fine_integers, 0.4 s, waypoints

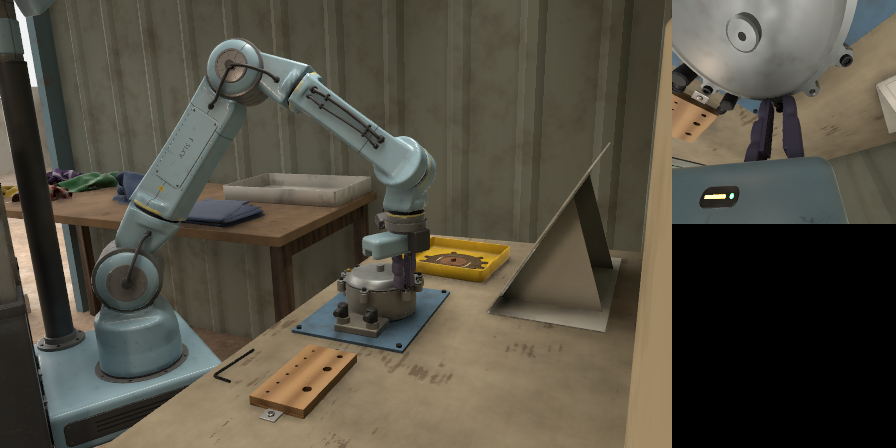R 452 -303 84, 0 0 -100, 100 1 0, 12. Base. Camera -103 -985 405, 51 83 -24, 85 -53 -4
45162,-30331,8371,22129,22267,-27,1187,0,0,0

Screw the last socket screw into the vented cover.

44430,-31492,8381,22111,22283,-26,1187,29,10,9
